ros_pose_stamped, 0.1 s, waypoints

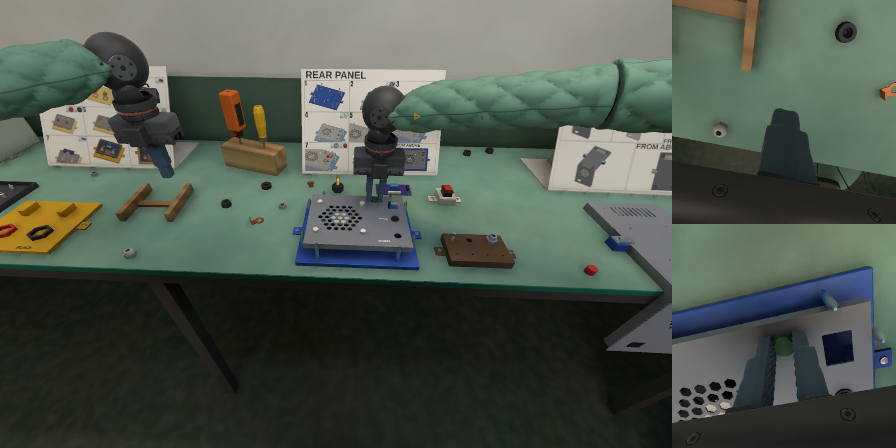R 712 -59 63, 1 0 -100, 0 -100 0, 16. L 658 402 150, 0 0 -100, 0 -100 0, 0. Base. Head 3 41. Camera 142 7 470, 75 4 -66, 5 -100 0
right_pose: {position: {x: 0.7120, y: -0.0590, z: 0.0626}, orientation: {x: 1.000, y: 0.001, z: 0.003, w: 0.000}}
right_gripper: {position: 0.0161}
left_pose: {position: {x: 0.6577, y: 0.4021, z: 0.1500}, orientation: {x: 1.000, y: 0.002, z: 0.001, w: 0.001}}
left_gripper: {position: 0.0000}
base: {forward: 0.0000, left: 0.0000, turn_left: 0.000}
head: {pan: 0.052, tilt: 0.716}

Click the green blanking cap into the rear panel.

right_pose: {position: {x: 0.7119, y: -0.0592, z: 0.0464}, orientation: {x: 1.000, y: 0.000, z: 0.001, w: -0.004}}
right_gripper: {position: 0.0003}
left_pose: {position: {x: 0.6589, y: 0.4016, z: 0.1495}, orientation: {x: 1.000, y: 0.002, z: 0.001, w: 0.005}}
left_gripper: {position: 0.0002}
base: {forward: 0.0001, left: 0.0001, turn_left: 0.001}
head: {pan: 0.054, tilt: 0.716}
